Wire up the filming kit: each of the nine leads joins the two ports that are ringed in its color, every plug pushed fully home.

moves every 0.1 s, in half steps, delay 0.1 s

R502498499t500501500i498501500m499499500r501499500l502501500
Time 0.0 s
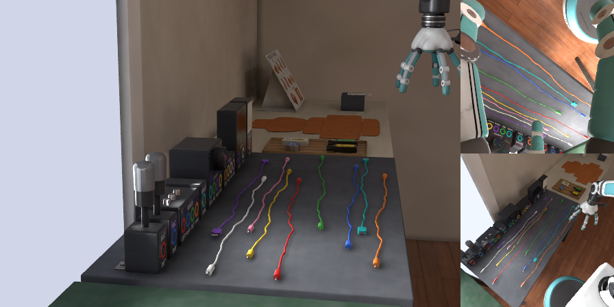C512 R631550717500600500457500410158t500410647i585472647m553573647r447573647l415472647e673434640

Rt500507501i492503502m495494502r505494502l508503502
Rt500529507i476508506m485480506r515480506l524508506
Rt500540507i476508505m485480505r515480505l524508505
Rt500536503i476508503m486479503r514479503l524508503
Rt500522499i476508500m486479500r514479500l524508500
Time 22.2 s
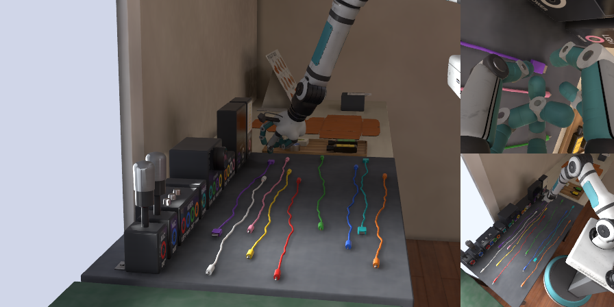C512 R536608795463577553564480574025t500491644i535489647m522529647r509488623l520506593e598471728

Rt500532469r504494488
Rt500526471r501495489
Rt500523473r499494489
Rt500522473r498493489
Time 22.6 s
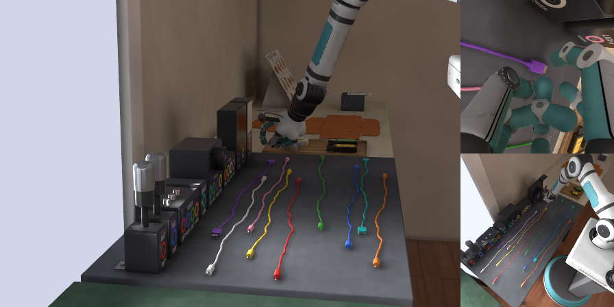C512 R536608795463577553564480574025t500507631i535489647m522529647r515490614l521507588e598471728

Rt500521471r498492488
Rt500519469r498492487
Rt500518473r498493487
Rr498493487
Rr498493486
Rt500517473i493502500m495494500r498492486
Rt500517472r498492485
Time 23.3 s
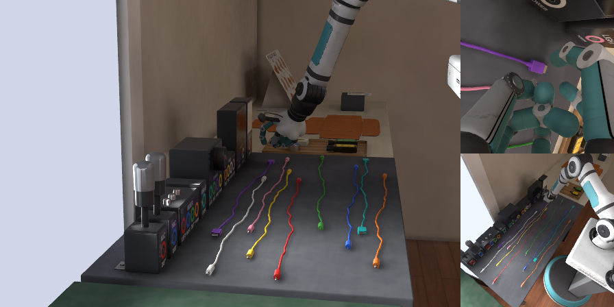C512 R536608795463577553564480574027t500511629i534489647m522529647r514491609l521508585e598471728

hold
Rt500517472i497501500r498492485
Rr498492485
hold
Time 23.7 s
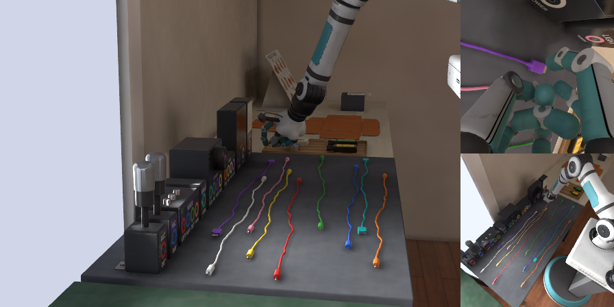C512 R536608795463577553564480574023t500512628i528491647m517524647r515491608l521508584e598471728

Rt500516474
Rt500516475
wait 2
R502500498500496500500t500516473
R501502496498492498500
R500502492495486497500
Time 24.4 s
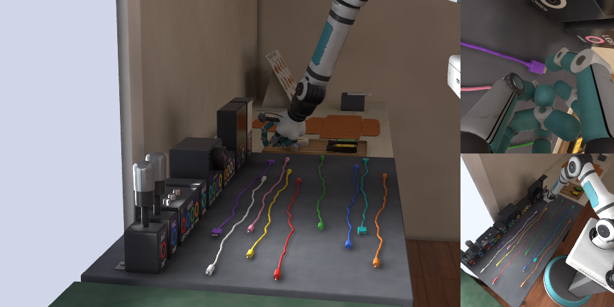C512 R536608795462577552563480575023t500512627i527491647m517524647r515491607l521508583e598471729

R499504492495480497500t500516476
R499506492495476497500
R498506490495476497500
R498506490495476497500t500515475
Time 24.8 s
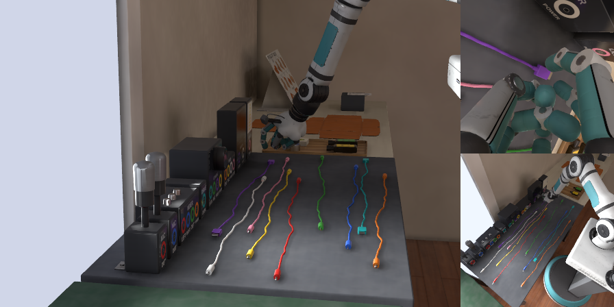C512 R535609793458579544552481583023t500512627i527491647m517523647r515491606l521508582e599471730

R498506490497476494500t500515474
R499504492497478494500t500515473
R499504492497480496500
R499506492497480496500t500515476
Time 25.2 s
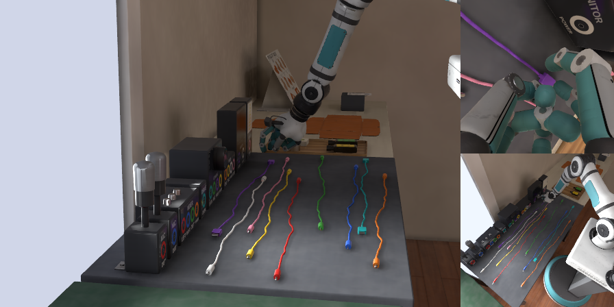C512 R534611791454582533535482592023t500512626i527491647m517523647r515491606l521508582e601473733

R499506492497480494500
R499504492497480494500
R496504491497478496500t500515475
R496506491497476494500t500515474
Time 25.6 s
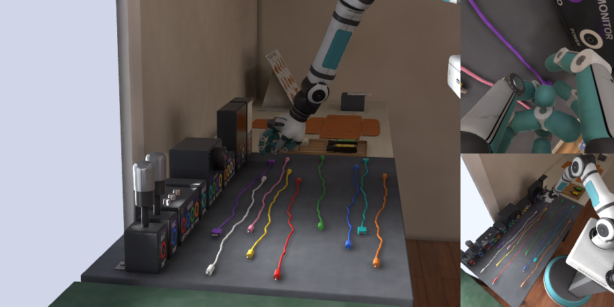C512 R533613790452584525520483597024t500513626i527491647m517523647r515491606l521508582e602474734

R497506493497476494500
R496510491497474493500
R496516491499472492500t500515476
R499520492499478494500
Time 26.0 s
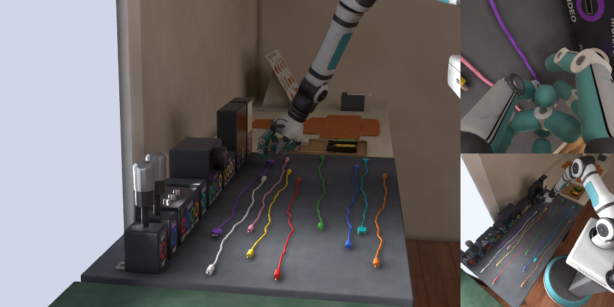C512 R532615788453587515503485599024t500513626i527491647m517523647r515490605l522508581e602477736

R499524494499486496500
R499526496t500515475
R503524495500498500500t500515474
R517512495
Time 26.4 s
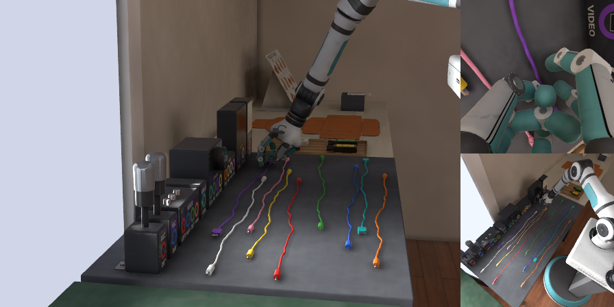C512 R532621787454588509491485599024t500513626i527491647m517523647r515490605l522508581e601483737

R529502494
R537500491t500515476i499500500
R539500491i497499499m499499500
R539500491i496499499
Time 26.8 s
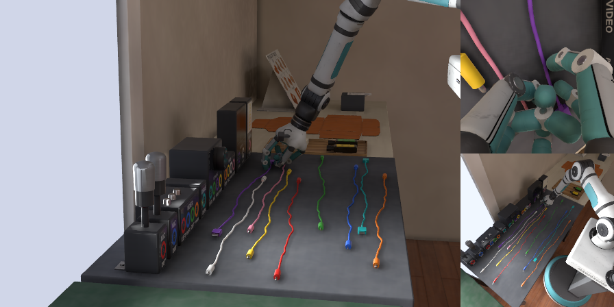C512 R536622786454588509491485598024t500513626i529492647m517524647r515490605l522508581e603481738

R539500491t500515475i495499498m498498500
R539500491t500515474i494499498m497498499
R535498491
R519492494m496499498
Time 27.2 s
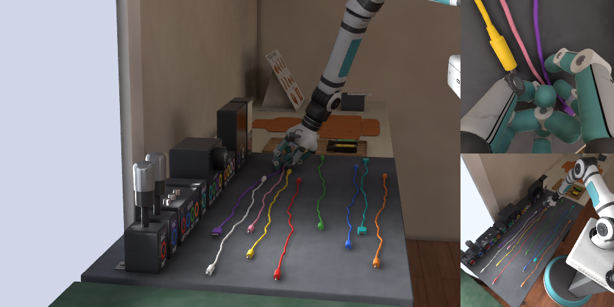C512 R545622784454588509491485598023t500513626i525491646m517522647r515490605l522508581e606477740

R504484497t500515476i499500501m498500499
R494476501i503500501m501501500
R494476499i504501501
R498486498m502501501
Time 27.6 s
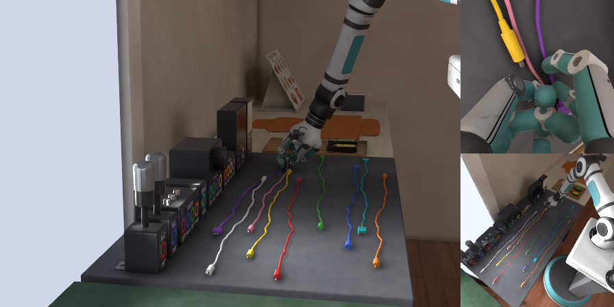C512 R546618784454588509491485599023t500513626i525491646m515522646r515490605l522508581e607474739

Rt500515474
hold
Rm501500500
Rt500515476
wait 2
R502496498
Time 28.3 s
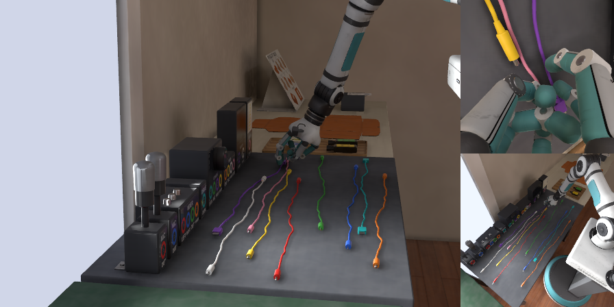C512 R545618784454588509491485599024t500513626i527491646m517523646r515490605l522508581e607474739

Rt500515474
hold
hold
R500496498t500514476
R500480498500502502500t500514477
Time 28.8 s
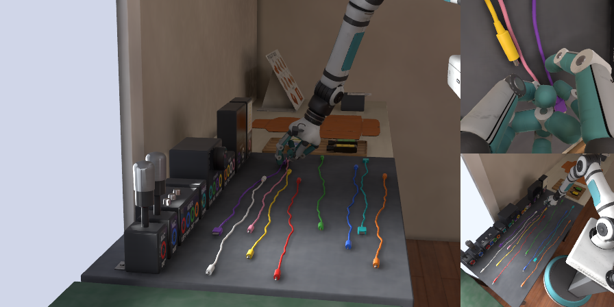C512 R545617784454588509491485599024t500514625i527491646m517523646r516490604l522508581e607474739

R502466498500508502500
R502466500501518504500t500514475
R500474502501526506500
R500480502501530506500
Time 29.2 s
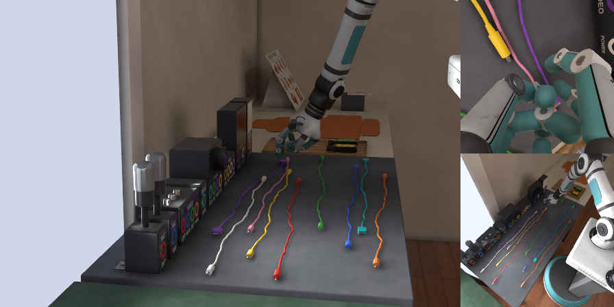C512 R545612784453587514501485599024t500513625i527491646m517523646r516490604l522508581e608469737

R500484502503530506500
R500488502503528504500t500515476
R498488502503528504500
R498488502503528506500
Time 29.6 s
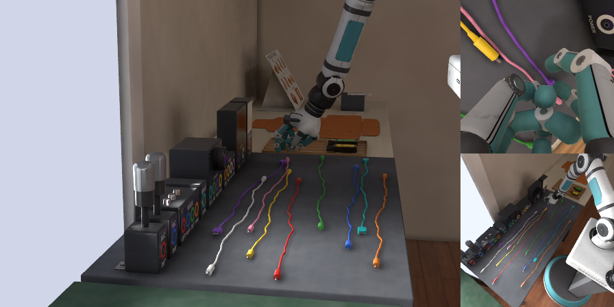C512 R545608786455585526525484595024t500514625i527491646m517523646r516490604l522508580e606465733

R496490503503526506500
R497492505503526504500t500514475
R495494505503526504500
R495494505505526505500
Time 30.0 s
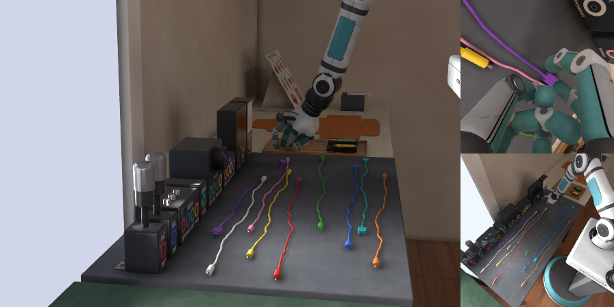C512 R544607787458583537544483588025t500514624i527491646m517523646r516490604l522508580e604465730

R493494505505528505500t500514477
R491498506505530503500
R489498506505530503500
R489500506505532503500t500514476
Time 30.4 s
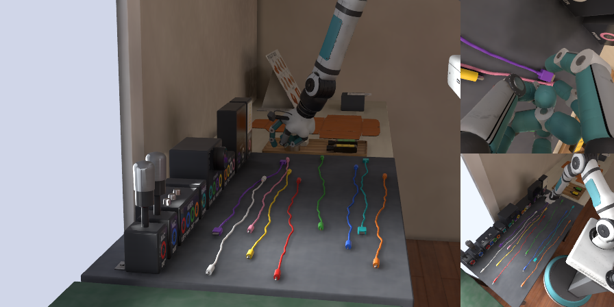C512 R542607788464581546559482578025t500514625i527491646m517523646r516490604l522508580e601465728

R485500509505534503500t500514475
R485502509507534503500
R485502509507532503500
R489502508505526503500t500514477
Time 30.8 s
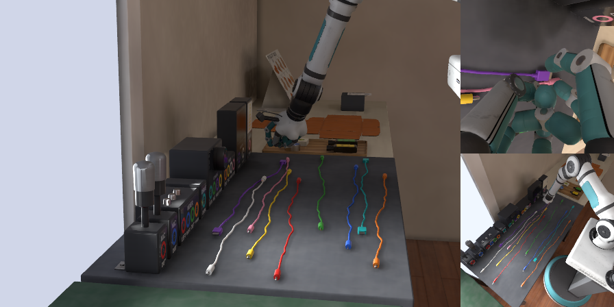C512 R538607791476578558579480559025t500514624i527491646m517523646r516490603l522508580e594470724

R493500505504520501500
R498500502502512502500
Rt500514476
hold
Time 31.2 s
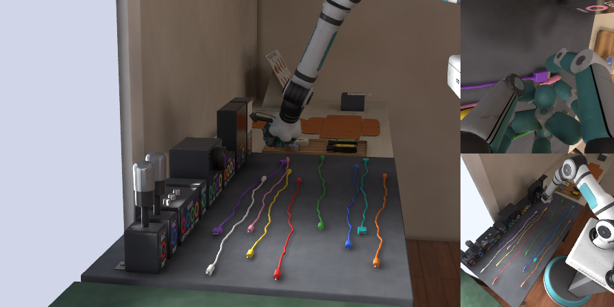C512 R537608792481577561584480550025t500514625i527491646m517523646r516490603l522508580e592472722

Rt500514475
Rt500512481i502499500m501502500r496493494
Rt500482517i508497500m505507500r493499511
Rt500481511
Rt500482509r493500511
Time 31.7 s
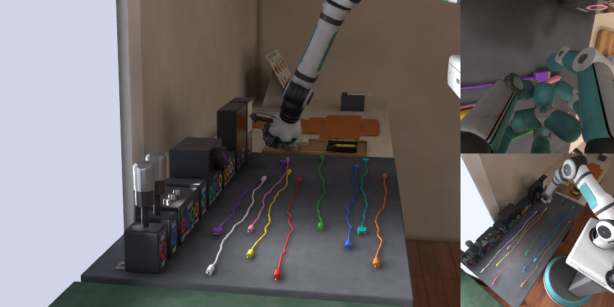C512 R537608792481577561584480551019t500502635i532489646m520528646r511489613l521507587e592472722

Rt500481506r497501508
Rt500485505r498501507
Rr499502507
Rt500493503r498502507
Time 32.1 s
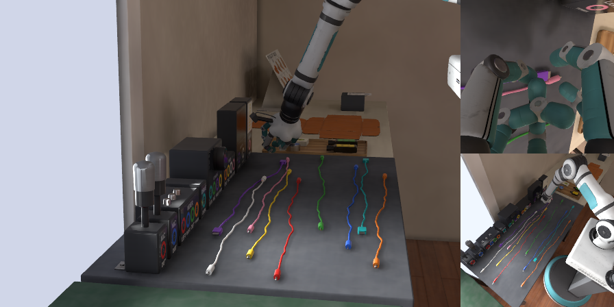C512 R537608792481577561584480551027t500485641i535489646m522530646r507490622l520506592e592472722

Rt500492506r498502507
Rr498502506
Rr499502504
hold
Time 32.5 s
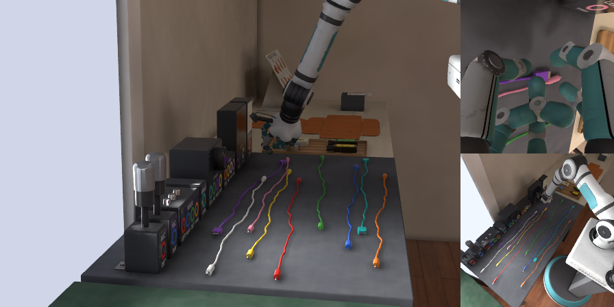C512 R537608792481577561584480551031t500475647i535489646m522530646r505493631l520506593e592472722

hold
Rt500512500r504495490
Rt500524492r507490485
Rt500532480r507491485
Rt500533469r505494486
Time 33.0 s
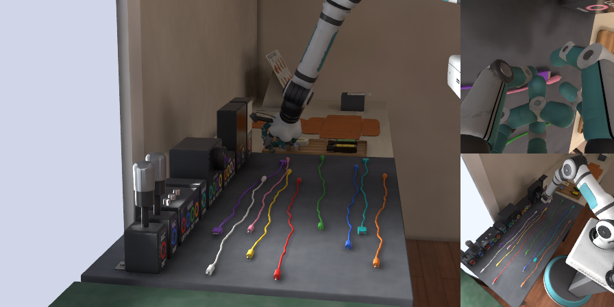C512 R537608792481577561584480551024t500492643i535489646m522530646r510488622l520506592e592472722

Rt500528469r502495488
Rt500524472r500494489
Rt500522473r499493488
Rt500522473r498493487
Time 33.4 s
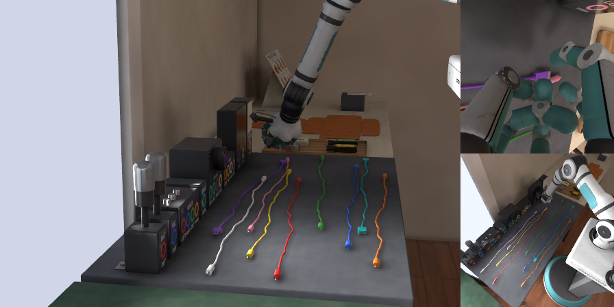C512 R537608792481577561584480551026t500508631i535489646m522530646r514490613l521507587e592472722

Rt500520469r499492486
Rt500518471r499492486
Rt500517474r498493486
Rt500517474r498493486
Rt500517473r498493486
R502502502500506500500t500517472r498492485
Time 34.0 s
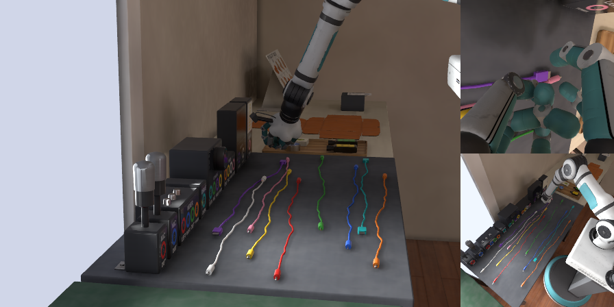C512 R537608792481577561584480551027t500511628i535489646m522530646r514491608l521508584e592472722

R505506503500512500500r498492485
R507512505500520500500
R510514508500526500500
R512520512500532500500
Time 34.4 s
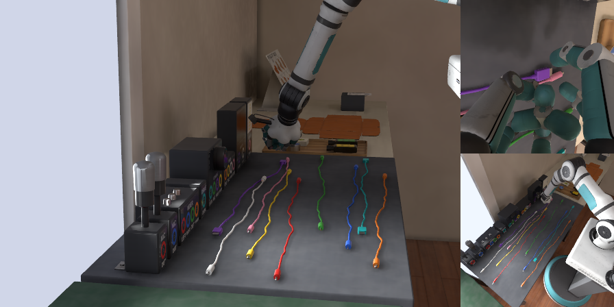C512 R538610793488577563589480541027t500511628i535489646m522530646r514491607l521508583e591475722

R512522512500534500500
R510522510500532500500
R508522511502530500500
R508526509502522500500
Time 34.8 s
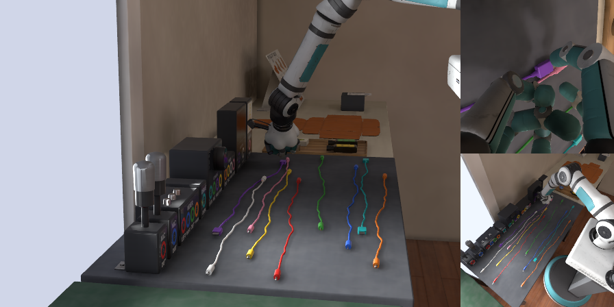C512 R541615796504577564596480518027t500511628i535489646m522530646r514491607l521508583e588483722

R507528505500514500500
R504526501
R502524500500502500500
R502514500
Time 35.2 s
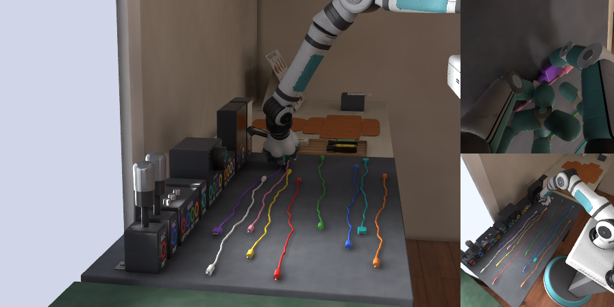C512 R542622797510577564598480509027t500512628i535489646m522530646r514491607l521508583e587492723

hold
hold
hold
Ri490504501m493491501
Ri489504501
